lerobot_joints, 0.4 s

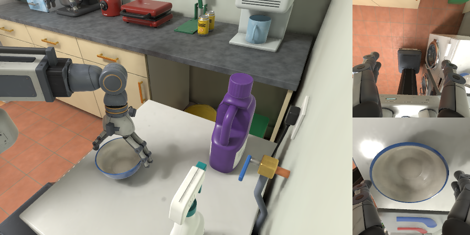R joints 53 83 18 -11 -89 28, 264 -525 54, -21 -3 -98, 17 -98 0, 126, tips 0 -90 136, 12 90 136, -12 90 136. L joints -19 113 191 0 -113 109, 581 -15 343, 0 0 -100, 0 -100 0, 126, tips 0 75 145, 12 -74 147, -12 -74 147. Torso joints 687. Camera -17 -896 574, 64 40 -65, 50 -86 -3
{"right_j1.pos": 52.7, "right_j2.pos": 82.9, "right_j3.pos": 18.0, "right_j4.pos": -10.7, "right_j5.pos": -88.6, "right_j6.pos": 28.1, "right_grip.pos": 100, "right_thumb_x.pos": 0.0, "right_thumb_y.pos": -90.0, "right_thumb_z.pos": 136.1, "right_index_x.pos": 11.5, "right_index_y.pos": 89.5, "right_index_z.pos": 136.1, "right_middle_x.pos": -11.5, "right_middle_y.pos": 89.6, "right_middle_z.pos": 136.0, "left_j1.pos": -19.1, "left_j2.pos": 113.3, "left_j3.pos": 190.7, "left_j4.pos": 0.0, "left_j5.pos": -113.3, "left_j6.pos": 109.1, "left_grip.pos": 100, "left_thumb_x.pos": 0.0, "left_thumb_y.pos": 75.2, "left_thumb_z.pos": 145.4, "left_index_x.pos": 11.5, "left_index_y.pos": -74.1, "left_index_z.pos": 146.5, "left_middle_x.pos": -11.5, "left_middle_y.pos": -74.1, "left_middle_z.pos": 146.5, "t1.pos": 687.3}

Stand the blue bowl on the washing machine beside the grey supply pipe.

{"right_j1.pos": 52.7, "right_j2.pos": 82.7, "right_j3.pos": 18.1, "right_j4.pos": -10.7, "right_j5.pos": -88.3, "right_j6.pos": 28.1, "right_grip.pos": 100, "right_thumb_x.pos": 0.0, "right_thumb_y.pos": -83.1, "right_thumb_z.pos": 140.8, "right_index_x.pos": 11.5, "right_index_y.pos": 83.1, "right_index_z.pos": 140.7, "right_middle_x.pos": -11.5, "right_middle_y.pos": 83.9, "right_middle_z.pos": 140.7, "left_j1.pos": -19.2, "left_j2.pos": 113.3, "left_j3.pos": 190.7, "left_j4.pos": 0.0, "left_j5.pos": -113.3, "left_j6.pos": 109.1, "left_grip.pos": 100, "left_thumb_x.pos": 0.0, "left_thumb_y.pos": 75.2, "left_thumb_z.pos": 145.4, "left_index_x.pos": 11.5, "left_index_y.pos": -74.1, "left_index_z.pos": 146.5, "left_middle_x.pos": -11.5, "left_middle_y.pos": -74.1, "left_middle_z.pos": 146.5, "t1.pos": 687.3}
